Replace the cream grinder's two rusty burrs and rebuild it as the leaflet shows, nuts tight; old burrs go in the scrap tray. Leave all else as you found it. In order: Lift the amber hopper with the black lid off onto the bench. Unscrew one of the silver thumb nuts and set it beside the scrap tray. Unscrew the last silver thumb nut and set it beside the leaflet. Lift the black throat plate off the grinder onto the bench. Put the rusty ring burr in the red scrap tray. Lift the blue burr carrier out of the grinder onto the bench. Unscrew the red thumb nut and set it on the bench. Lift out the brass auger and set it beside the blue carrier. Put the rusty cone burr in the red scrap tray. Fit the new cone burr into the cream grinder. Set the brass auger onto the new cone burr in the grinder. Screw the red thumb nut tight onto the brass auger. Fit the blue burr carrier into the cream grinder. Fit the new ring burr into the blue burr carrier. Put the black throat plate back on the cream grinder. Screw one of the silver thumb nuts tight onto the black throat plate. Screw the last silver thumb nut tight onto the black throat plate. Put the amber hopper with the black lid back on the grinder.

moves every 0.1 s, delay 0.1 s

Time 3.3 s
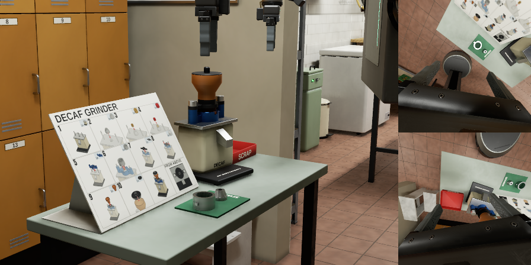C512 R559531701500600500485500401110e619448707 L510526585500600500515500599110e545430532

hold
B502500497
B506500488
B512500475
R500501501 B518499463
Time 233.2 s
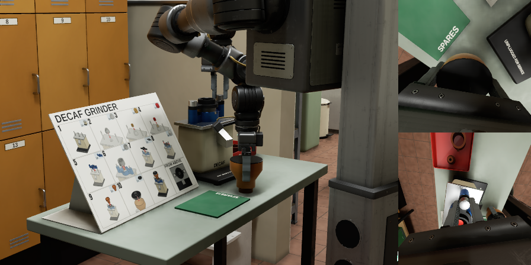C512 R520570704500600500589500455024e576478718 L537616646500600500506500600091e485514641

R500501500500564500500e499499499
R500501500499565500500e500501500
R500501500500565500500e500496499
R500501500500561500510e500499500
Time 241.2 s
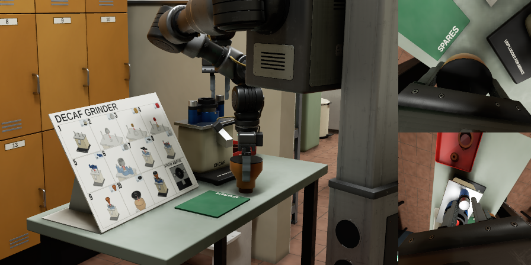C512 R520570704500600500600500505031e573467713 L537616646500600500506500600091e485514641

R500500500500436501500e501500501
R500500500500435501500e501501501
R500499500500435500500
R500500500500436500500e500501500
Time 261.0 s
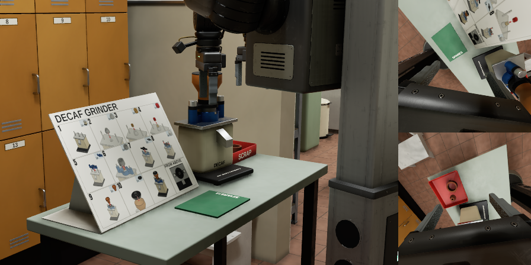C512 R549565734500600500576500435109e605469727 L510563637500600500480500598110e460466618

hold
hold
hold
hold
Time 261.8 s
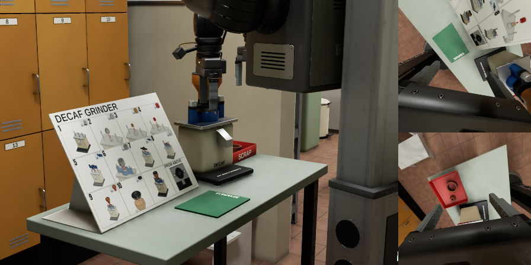C512 R549565734500600500576500435109e605469727 L510565636500600500480500598110e460466618

hold
hold
hold
hold
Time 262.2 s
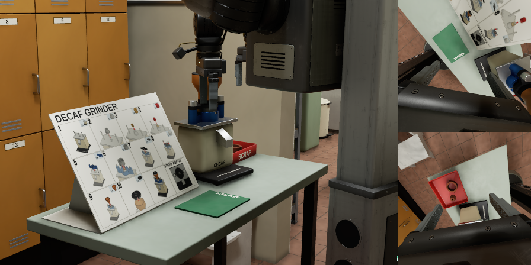C512 R549565734500600500576500435109e605469727 L510565636500600500480500598110e460466618

done
